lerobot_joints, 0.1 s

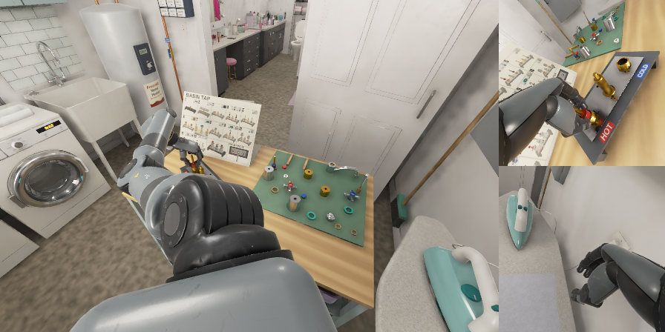R joints 12 46 -12 130 37 -86 30, 527 -238 1109, 0 0 -100, 98 18 0, 34, tips 17 21 123, 26 72 125, 6 72 125, -15 72 121. L joints -42 49 68 50 93 -83 -86, -22 780 961, 1 3 -100, -100 -3 -1, 13, tips 16 -31 123, 25 -62 124, 6 -59 124, -14 -42 57. Torso joints 789. Base. Head 77 43. Camera 69 81 1550, 17 72 -68, 97 -23 0
{"right_j1.pos": 12.0, "right_j2.pos": 46.1, "right_j3.pos": -12.2, "right_j4.pos": 130.2, "right_j5.pos": 36.6, "right_j6.pos": -86.4, "right_j7.pos": 29.8, "right_grip.pos": 36, "right_thumb_x.pos": 16.6, "right_thumb_y.pos": 21.5, "right_thumb_z.pos": 123.4, "right_index_x.pos": 25.8, "right_index_y.pos": 72.1, "right_index_z.pos": 124.8, "right_middle_x.pos": 5.6, "right_middle_y.pos": 72.0, "right_middle_z.pos": 124.5, "right_ring_x.pos": -14.9, "right_ring_y.pos": 72.4, "right_ring_z.pos": 121.0, "left_j1.pos": -42.0, "left_j2.pos": 49.2, "left_j3.pos": 67.6, "left_j4.pos": 49.9, "left_j5.pos": 93.3, "left_j6.pos": -82.7, "left_j7.pos": -85.7, "left_grip.pos": 14, "left_thumb_x.pos": 16.4, "left_thumb_y.pos": -31.1, "left_thumb_z.pos": 123.3, "left_index_x.pos": 24.9, "left_index_y.pos": -62.4, "left_index_z.pos": 124.5, "left_middle_x.pos": 5.6, "left_middle_y.pos": -59.1, "left_middle_z.pos": 124.4, "left_ring_x.pos": -13.5, "left_ring_y.pos": -42.3, "left_ring_z.pos": 56.8, "t1.pos": 789.3, "forward.pos": 0.0, "left.pos": 0.0, "turn_left.pos": 0.0, "pan.pos": 76.7, "tilt.pos": 42.5}

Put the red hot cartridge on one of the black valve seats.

{"right_j1.pos": 12.1, "right_j2.pos": 46.1, "right_j3.pos": -12.3, "right_j4.pos": 130.2, "right_j5.pos": 36.6, "right_j6.pos": -86.4, "right_j7.pos": 29.8, "right_grip.pos": 36, "right_thumb_x.pos": 16.7, "right_thumb_y.pos": 21.2, "right_thumb_z.pos": 123.7, "right_index_x.pos": 25.9, "right_index_y.pos": 72.5, "right_index_z.pos": 124.8, "right_middle_x.pos": 5.6, "right_middle_y.pos": 72.2, "right_middle_z.pos": 124.1, "right_ring_x.pos": -15.0, "right_ring_y.pos": 72.5, "right_ring_z.pos": 121.0, "left_j1.pos": -42.0, "left_j2.pos": 49.3, "left_j3.pos": 67.5, "left_j4.pos": 49.8, "left_j5.pos": 93.3, "left_j6.pos": -82.7, "left_j7.pos": -85.7, "left_grip.pos": 0, "left_thumb_x.pos": 16.9, "left_thumb_y.pos": -35.1, "left_thumb_z.pos": 122.3, "left_index_x.pos": 24.9, "left_index_y.pos": -59.9, "left_index_z.pos": 124.0, "left_middle_x.pos": 5.6, "left_middle_y.pos": -57.0, "left_middle_z.pos": 123.8, "left_ring_x.pos": -13.4, "left_ring_y.pos": -42.4, "left_ring_z.pos": 56.8, "t1.pos": 789.2, "forward.pos": 0.0, "left.pos": 0.0, "turn_left.pos": 0.0, "pan.pos": 76.7, "tilt.pos": 42.5}
